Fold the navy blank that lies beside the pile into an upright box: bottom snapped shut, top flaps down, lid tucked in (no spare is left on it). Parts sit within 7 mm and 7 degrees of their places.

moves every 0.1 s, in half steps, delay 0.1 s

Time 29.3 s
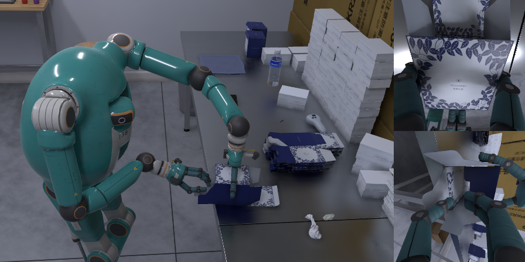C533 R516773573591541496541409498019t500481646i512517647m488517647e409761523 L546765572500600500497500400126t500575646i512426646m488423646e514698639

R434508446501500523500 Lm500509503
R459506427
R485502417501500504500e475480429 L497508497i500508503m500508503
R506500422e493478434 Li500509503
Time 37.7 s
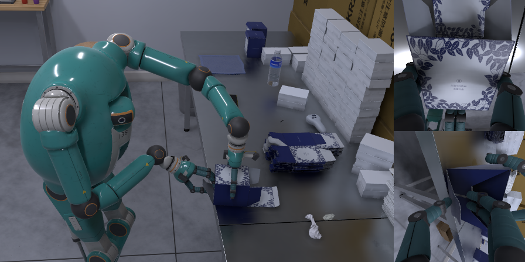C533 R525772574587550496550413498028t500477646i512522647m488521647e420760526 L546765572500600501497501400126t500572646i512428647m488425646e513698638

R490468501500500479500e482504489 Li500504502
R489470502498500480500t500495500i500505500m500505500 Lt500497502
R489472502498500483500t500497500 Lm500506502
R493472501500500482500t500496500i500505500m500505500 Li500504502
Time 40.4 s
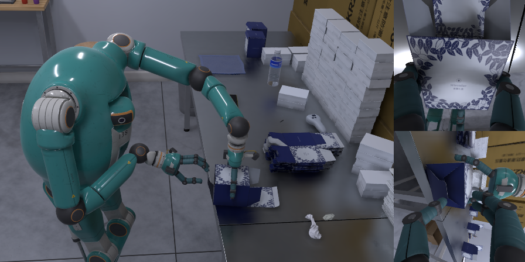C533 R515756568594534499534406500046t500468646i512531647m488531647e411760515 L546765571500600500497500400126t500573646i512426647m488426647e513698638

R489476427499488514500t500504499i500496499m500497499e504468411 L496496496498506489500
R489474427499490514500t500501500i500500501m500499500e509460407 L493486493496512480500
R490470429502490514500t500504500i500498500m500497500 L495478491495514473500
R488470436505494514500t500501500m500499500 L494476490495516470500
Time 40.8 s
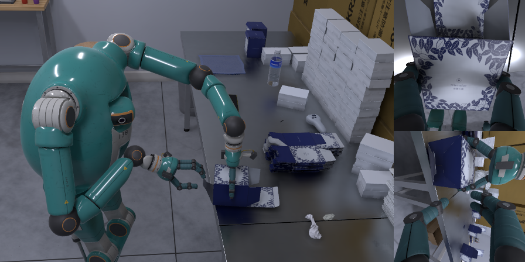C533 R512751553590544506543410504040t500471645i512529647m488528646e412752496 L546763570511599499491500400126t500573646i512427647m488427647e514696641

R492468451510500515500t500501500m500499500 L495478488495520470500
R497470473516506515500t500504499i500496499m500496499 L499482490493524471500
R502474493516512512500t500499500i500500501m500500501 L501488492492524475500
R505478509516516510500t500503500i500498500m500498500 L502490493492524475500
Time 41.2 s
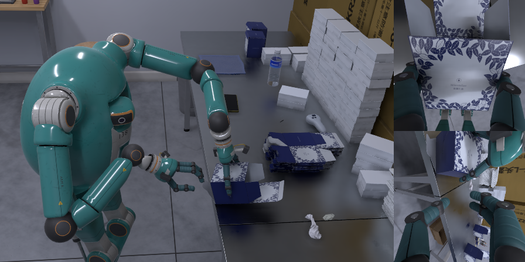C533 R510744544585552510553415496035t500474645i512526646m488525646e415748491 L546758568532594491475499403126t500573646i512427647m488427647e515694647

R505480514518518508500t500500501 L502490493492524475500
R505480514518518508500t500501500 L503488495489526475500
R505480514518518508500t500504499i500496499m500495499 L503492497487526477500
R505480514518516508500t500501500i500499500m500499500 L506496500487524477500
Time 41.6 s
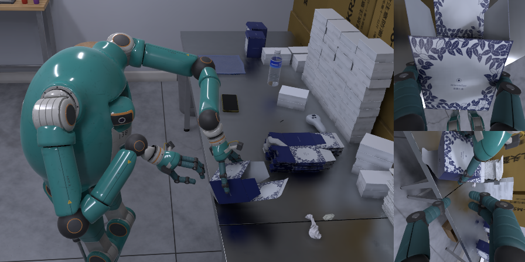C533 R511740547582557506556420478033t500475645i512525646m488525646e423751500 L547755566546586477457499410126t500573646i512427647m488427647e515694654

R505480514518516508500t500504500i500498500m500498500 L507498502486524478500
R505480514519518507500t500499500i500501500m500501500 L508498503484526479500
R506480513518518508500t500499500i500499500 L508498506484526479500
R506478513517516507500m500500501 L508500506483526478500
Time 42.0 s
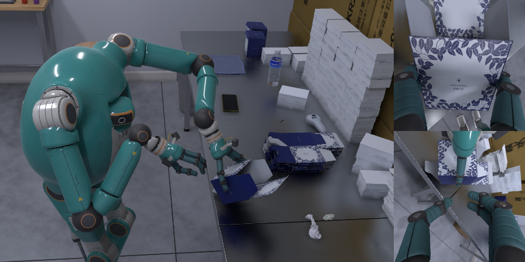C533 R512735550579560505557428460029t500477645i512524646m488523646e431753509 L549754566554574459441499420126t500573646i512427647m488427647e514697664

R505480514517516507500 L509502508481524479500
R506482513518518508500 L509504510480522480500
R509484513517516507500 L508504512480520483500e476538551
R511486512514512507500 L506506510481520485500e454582551
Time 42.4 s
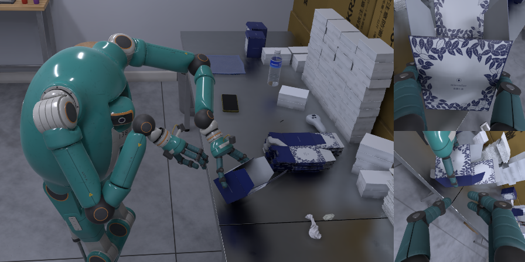C533 R514731552576564503555438444030t500476645i512523646m488523647e439753518 L551754568555559441427499432126t500573646i512427647m488427647e510703675

R515488514514514507500 L511506512481518485500e435610550
R520488517517516507500 L516508518477518483500e434596543
R526492520518516508500 L514512519474518480500e433582533
R531494520518516508500 L507518520471514480500e429580523
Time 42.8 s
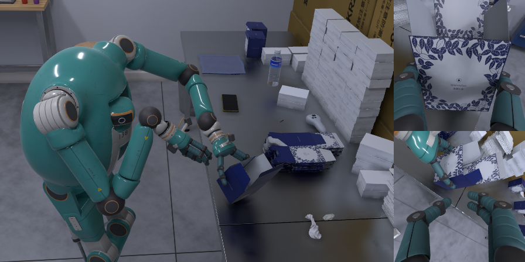C533 R517729556573568503551448432030t500476645i512523646m488523647e446751526 L553756570551542425418499443126t500573646i512427647m488427647e496723684

R535494522517518507500 L503520521470510481500e431574513
R535496522517518507500 L500524521468508482500
R535496522519516507500 L499524520471506483500
R537494521519516507500 L498522515475504484500
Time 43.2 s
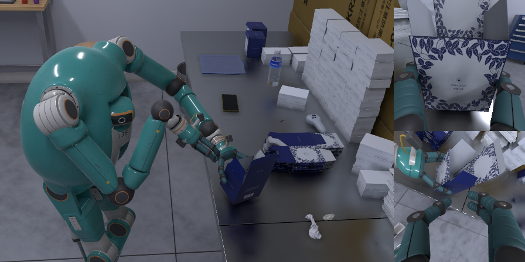C533 R525728561569572503544461419030t500476645i512523646m488523647e452748535 L553760575549518415413499450126t500573646i512427647m488427647e484736686

R536494519517516507500 L498522510481502490500
R534496521517516507500 L498522507486502493500e489516491
R530498519515514505500 L497522505490500495500e495510491
R525498513512512505500 L497522505493500495500t500493503m500509503
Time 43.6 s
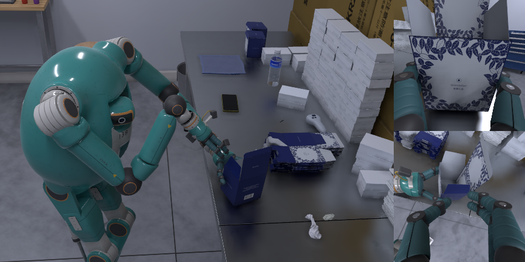C533 R532727565566575505536475410030t500476645i512523646m488523647e457744543 L553765577548503412412500452126t500573646i512427647m488427647e480740684

R515496508 L497516503495500497500
R505498503503502500500
Lm500506502
hold
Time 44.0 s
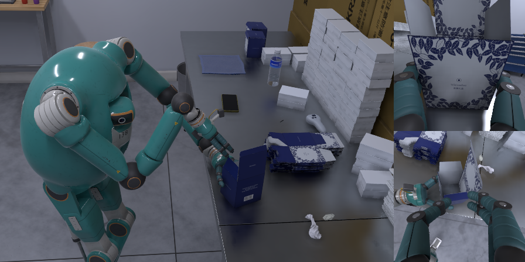C533 R535726567565576506533480408030t500476645i512523646m488523647e458743545 L553767578548500412412500452126t500574646i512427647m488428647e479742683

R500502500
R497520497501500501500
R492546491e468526485
R496566493503500500500e459534483
